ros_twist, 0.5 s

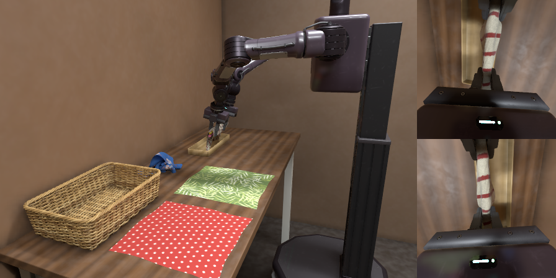R 575 -90 96, 23 15 -96, 97 2 24, 17. L 575 24 97, 24 -13 -96, -97 -2 -24, 17. Base. Camera 28 1334 489, 38 -88 -29, -92 -39 -3

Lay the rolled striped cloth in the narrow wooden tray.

right_twist: {linear: {x: 0.027, y: 0.000, z: -0.035}, angular: {x: 0.00, y: -0.04, z: -0.01}}
right_gripper: {position: 0.012}
left_twist: {linear: {x: 0.028, y: -0.001, z: -0.035}, angular: {x: 0.00, y: -0.04, z: 0.00}}
left_gripper: {position: 0.012}
cmd_vel: {linear: {x: 0.000, y: 0.000}, angular: {z: 0.000}}
